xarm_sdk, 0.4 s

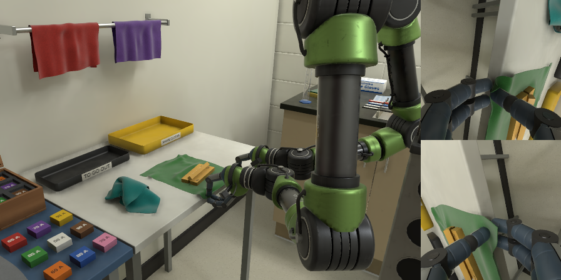R 418 -110 4, 71 0 -70, -70 14 -70, 1, tips 0 -9 143, 12 8 144, -12 9 144. L 417 54 3, 71 0 -70, 70 7 71, 0, tips 0 8 142, 12 -7 143, -12 -7 144. Base. Camera -88 822 549, 52 -77 -37, -83 -56 2
right.set_servo_cartesian([417.6, -110.2, 3.9, -135.0, 5.7, -95.9])
right.set_gripper_position(4)
right.move_thumb(0.0, -9.4, 142.5)
right.move_index(11.5, 7.8, 143.6)
right.move_middle(-11.5, 8.6, 144.0)
left.set_servo_cartesian([417.2, 54.2, 3.0, 134.9, 2.9, 92.8])
left.set_gripper_position(0)
left.move_thumb(0.0, 8.0, 141.5)
left.move_index(11.5, -6.8, 143.4)
left.move_middle(-11.5, -7.3, 143.8)
base.move(0.0, 0.0, 0.0)

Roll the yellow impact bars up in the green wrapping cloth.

right.set_servo_cartesian([417.7, -110.5, 1.5, -135.3, 5.7, -95.9])
right.set_gripper_position(0)
right.move_thumb(0.0, -7.2, 142.6)
right.move_index(11.5, 8.7, 144.4)
right.move_middle(-11.5, 8.1, 145.0)
left.set_servo_cartesian([417.7, 54.5, 1.9, 135.0, 2.9, 92.9])
left.move_thumb(0.0, 7.1, 142.9)
left.move_index(11.5, -6.1, 144.8)
left.move_middle(-11.5, -5.4, 144.3)
base.move(-0.2, 0.0, 0.0)
